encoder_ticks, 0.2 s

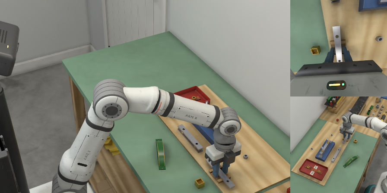R joints 21 18 97 0 66 69, 537 -179 30, 0 0 -100, 100 1 0, 28. Torso joints 294. Base. Camera -149 -980 1154, 36 70 -62, 89 -46 -1
2283,2250,3150,2049,2795,2831,28,294,0,0,2048

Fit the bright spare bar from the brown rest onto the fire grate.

2283,2250,3150,2049,2795,2831,0,294,0,0,2048
